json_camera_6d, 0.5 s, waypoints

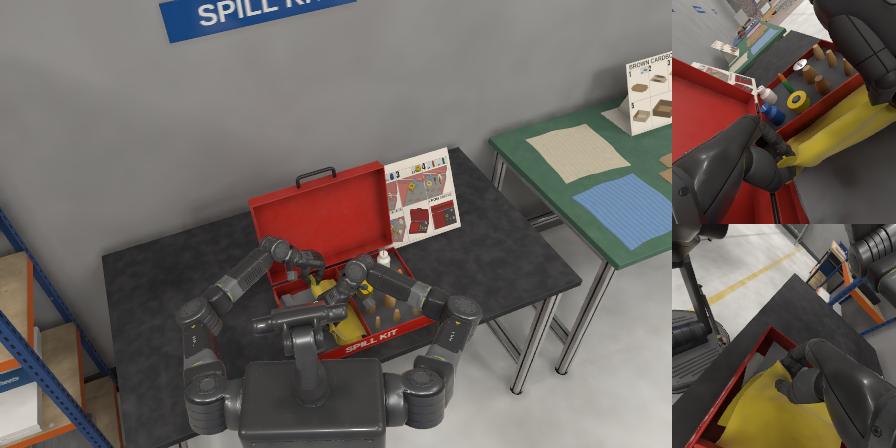R -8 301 1651, 8 69 72, -92 33 -21, 0, tips 16 44 124, 23 61 124, 5 55 125, -10 43 56, -22 42 51. L -64 182 1772, 8 69 72, -92 32 -21, 4, tips 14 -28 124, 23 -47 125, 3 -46 124, -10 -43 56, -22 -42 51. Base. Camera 1484, -5 -70 -71
{"right": {"position": [-0.008, 0.301, 1.651], "rotation": [0.376, 0.650, -0.660, -0.923, 0.326, -0.205], "gripper": 0.000, "thumb": [0.016, 0.044, 0.124], "index": [0.023, 0.061, 0.124], "middle": [0.005, 0.055, 0.125], "ring": [-0.010, 0.043, 0.056], "little": [-0.022, 0.042, 0.051]}, "left": {"position": [-0.064, 0.182, 1.772], "rotation": [0.374, 0.647, -0.664, -0.924, 0.322, -0.206], "gripper": 0.004, "thumb": [0.014, -0.028, 0.124], "index": [0.023, -0.047, 0.125], "middle": [0.003, -0.046, 0.124], "ring": [-0.010, -0.043, 0.056], "little": [-0.022, -0.042, 0.051]}, "base": [0.000, 0.000, 0.000]}

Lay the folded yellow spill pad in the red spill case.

{"right": {"position": [-0.031, 0.330, 1.667], "rotation": [0.376, 0.651, -0.659, -0.921, 0.339, -0.190], "gripper": 0.000, "thumb": [0.017, 0.060, 0.117], "index": [0.023, 0.058, 0.123], "middle": [0.005, 0.045, 0.121], "ring": [-0.010, 0.043, 0.056], "little": [-0.021, 0.042, 0.051]}, "left": {"position": [-0.090, 0.211, 1.788], "rotation": [0.370, 0.653, -0.661, -0.924, 0.335, -0.187], "gripper": 0.000, "thumb": [0.017, -0.047, 0.119], "index": [0.020, -0.038, 0.121], "middle": [0.005, -0.039, 0.120], "ring": [-0.010, -0.044, 0.056], "little": [-0.021, -0.041, 0.051]}, "base": [0.000, 0.000, 0.000]}
